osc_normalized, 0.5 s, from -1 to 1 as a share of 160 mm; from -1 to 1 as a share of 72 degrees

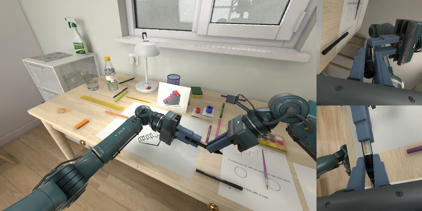R 393 -168 97, 9 62 -78, 85 -45 -26, 15. L 418 -124 93, -50 -86 -11, 4 -15 99, 15. Base. Camera 117 0 443, 82 0 -57, 0 -100 0

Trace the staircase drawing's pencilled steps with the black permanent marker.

[0.001, 0.002, 0.003, 0.000, 0.000, 0.000, 0.27, 0.000, 0.000, 0.000, 0.000, 0.000, 0.000, 0.99, 0.000, 0.000, 0.000]
